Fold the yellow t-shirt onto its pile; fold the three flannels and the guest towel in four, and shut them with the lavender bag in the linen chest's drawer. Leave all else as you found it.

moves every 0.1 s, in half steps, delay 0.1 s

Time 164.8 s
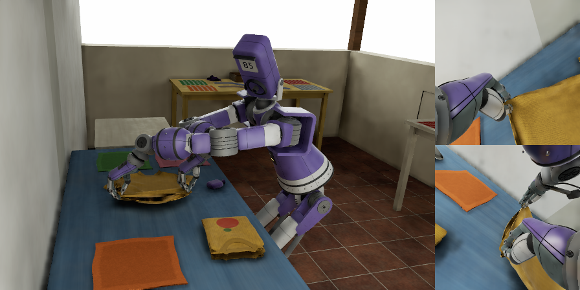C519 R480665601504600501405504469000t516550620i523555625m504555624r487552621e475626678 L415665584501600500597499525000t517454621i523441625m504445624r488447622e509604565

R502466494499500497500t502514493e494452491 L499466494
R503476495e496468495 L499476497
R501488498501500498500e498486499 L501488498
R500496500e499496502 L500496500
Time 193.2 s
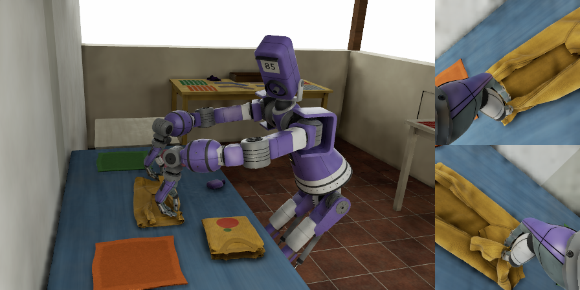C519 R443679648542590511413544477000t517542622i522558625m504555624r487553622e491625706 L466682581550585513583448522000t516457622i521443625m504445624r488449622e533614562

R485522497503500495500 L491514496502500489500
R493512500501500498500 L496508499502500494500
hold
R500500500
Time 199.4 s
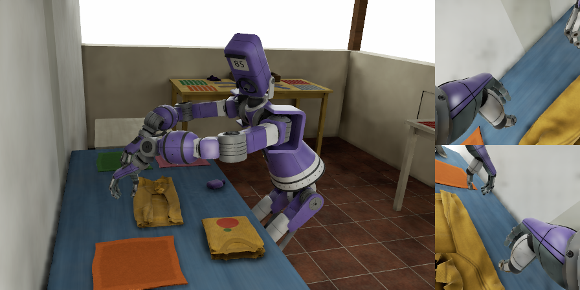C519 R420667644496600496429495429034t515523624i521571625m504571625r487572622e465625733 L421666582500600500600500496034t515478624i521429625m504429625r488428622e516607556

R557502502504470498500 L506500494500508500500
R554504502502470497500 L506500494500510500500
R552502501502472497500 L508500496500510500500
R550504500502472497500 L509500494500510500500
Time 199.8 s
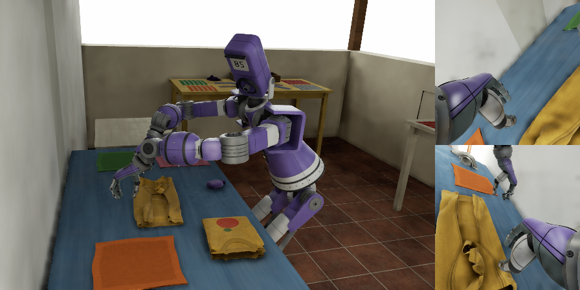C519 R433667644498600498448497415034t515523624i521571625m504571625r487572622e467624738 L423666580500600500599500489034t515478624i521429625m504429625r488428622e518608555

R546504499502472497500 L509500494500512500500
R542504499501472498500 L507500493500512500500
R540504498503472499500 L507500493500512500500
R537506498503472499500 L507500493500512500500
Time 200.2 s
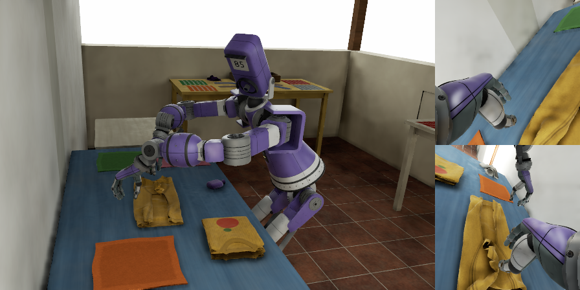C519 R442668644500600499464499407034t515523624i521571625m504571625r487572622e467624740 L425666579500600500598500482034t515478624i521429625m504429625r488428622e519609554

R534506496500470500500 L509500494500514500500
R532516495498468499500 L509500494500516500500
R532526495500468500500e501508496 L510500492500518500500
R532540495500466500500e501512491 L510500492500520500500
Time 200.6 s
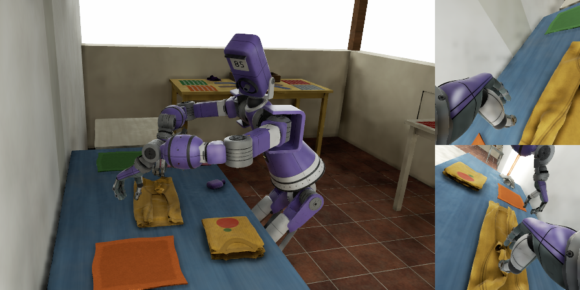C519 R450670643500600500486499401034t515523624i521571625m504571625r487572622e468626740 L426666578500600500596500472034t515478624i521429625m504429625r488428622e521610553

R529548493500466500500 L511500491500522500500
R523550494501470498500 L509500489500524500500
R518544495501476498500 L509502489501522498500
R506528494500482500500 L507500493501520498500
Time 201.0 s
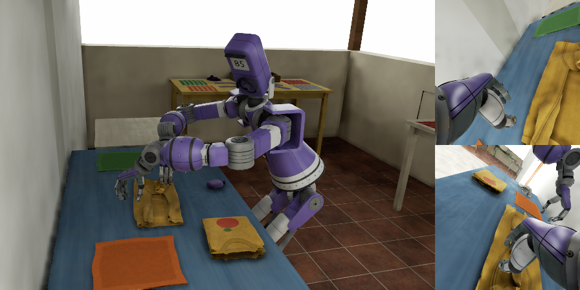C519 R456680642500600500511500401034t515523624i521571625m504571625r487572622e468630737 L429666575500600500589500455034t515478624i521429625m504429625r488428622e522612552

R493514493500490500500 L508500496500518500500
R472504491500494500500 L508500496502516501500
R456502487500496500500 L507502493502514501500
R440502482500496500500 L506502492500514500500
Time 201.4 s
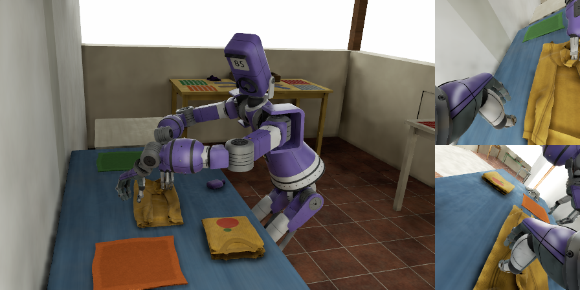C519 R453683640500600500519500402034t515523624i521571625m504571625r487572622e467632732 L430666574500600500583501444034t515478624i521429625m504429625r488428622e522614552

R431502481 L504504493500514500500
R428500481499498502500 L505504496500512500500
R431500481499498502500 L505502496502512501500
R440500482e488490449 L508502496502512501500
